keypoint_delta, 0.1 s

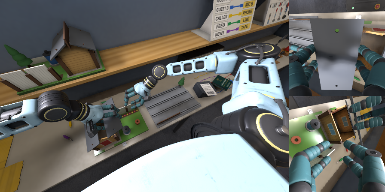R -77 435 266, -67 67 -32, -71 -70 4, 25, tips 19 -21 131, 19 21 131, -19 21 131, -19 -21 131. L -159 432 174, 40 90 19, -80 44 -41, 79, tips 18 48 131, 19 -48 132, -19 -48 131, -19 48 131. Base. Head -26 54. Camera 1412, 0 81 58, 100 0 0

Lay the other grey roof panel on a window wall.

R525510494526518502510524514t500499500i500500500m500501500 L515504509470496486456538479t500487500i500521500m500521499r500478499 B500500500
